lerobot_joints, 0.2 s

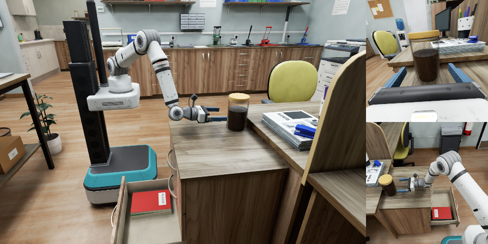R joints 56 61 93 119 72 23, 593 -467 562, 100 1 -8, 1 -100 -1, 110. Torso joints 387. Camera 272 -1392 955, 13 90 -41, 99 -15 -1
{"j1.pos": 56.5, "j2.pos": 61.1, "j3.pos": 93.3, "j4.pos": 118.6, "j5.pos": 72.2, "j6.pos": 22.8, "grip.pos": 100, "t1.pos": 386.9}

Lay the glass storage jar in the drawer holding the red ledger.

{"j1.pos": 55.9, "j2.pos": 61.5, "j3.pos": 92.5, "j4.pos": 119.0, "j5.pos": 71.8, "j6.pos": 23.1, "grip.pos": 100, "t1.pos": 386.8}
